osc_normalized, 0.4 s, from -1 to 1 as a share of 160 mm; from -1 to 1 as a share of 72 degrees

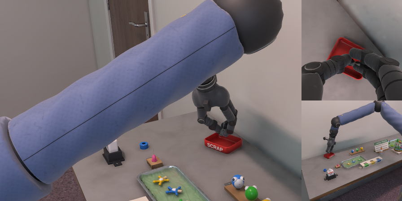R 922 -267 66, 40 -3 -91, 21 -97 13, 0, tips 0 -12 177, 15 4 175, -15 13 179. Camera -149 -841 638, 73 58 -36, 59 -80 -9

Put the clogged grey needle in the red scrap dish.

[0.000, 0.000, -0.025, 0.000, 0.002, -0.001, 1.00, 0.000, 0.000, 0.000, 0.000, 0.000, 0.000, 0.000, 0.000, 0.000]
